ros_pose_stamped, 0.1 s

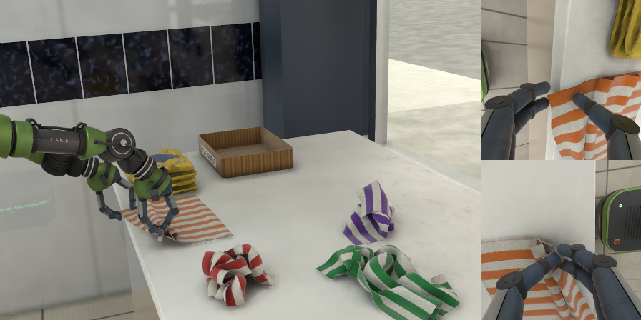R 539 -123 48, 5 0 -100, -100 3 -5, 0, tips 0 -9 145, 12 3 146, -12 4 145. L 484 141 6, 41 0 -91, 91 0 41, 29, tips 0 24 146, 12 -22 147, -12 -22 147. Base. Camera 341 -1486 644, 28 91 -30, 95 -30 -5
right_pose: {position: {x: 0.5386, y: -0.1232, z: 0.0480}, orientation: {x: -0.697, y: 0.717, z: -0.016, w: 0.018}}
right_gripper: {position: 0.0000}
right_thumb: {thumb_x: 0.0000, thumb_y: -0.0086, thumb_z: 0.1448}
right_index: {index_x: 0.0115, index_y: 0.0033, index_z: 0.1463}
right_middle: {middle_x: -0.0115, middle_y: 0.0041, middle_z: 0.1455}
left_pose: {position: {x: 0.4839, y: 0.1415, z: 0.0063}, orientation: {x: 0.690, y: 0.693, z: 0.147, w: 0.146}}
left_gripper: {position: 0.0287}
left_thumb: {thumb_x: 0.0000, thumb_y: 0.0239, thumb_z: 0.1458}
left_index: {index_x: 0.0115, index_y: -0.0218, index_z: 0.1471}
left_middle: {middle_x: -0.0115, middle_y: -0.0220, middle_z: 0.1468}
base: {forward: 0.0000, left: 0.0000, turn_left: 0.000}

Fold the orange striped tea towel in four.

right_pose: {position: {x: 0.5389, y: -0.1231, z: 0.0481}, orientation: {x: -0.697, y: 0.717, z: -0.016, w: 0.018}}
right_thumb: {thumb_x: 0.0000, thumb_y: 0.0147, thumb_z: 0.1312}
right_index: {index_x: 0.0115, index_y: -0.0158, index_z: 0.1360}
right_middle: {middle_x: -0.0115, middle_y: -0.0123, middle_z: 0.1367}
left_pose: {position: {x: 0.4855, y: 0.1417, z: 0.0071}, orientation: {x: 0.691, y: 0.693, z: 0.146, w: 0.146}}
left_gripper: {position: 0.0176}
left_thumb: {thumb_x: 0.0000, thumb_y: 0.0179, thumb_z: 0.1459}
left_index: {index_x: 0.0115, index_y: -0.0157, index_z: 0.1471}
left_middle: {middle_x: -0.0115, middle_y: -0.0159, middle_z: 0.1468}
base: {forward: -0.0001, left: 0.0000, turn_left: 0.000}
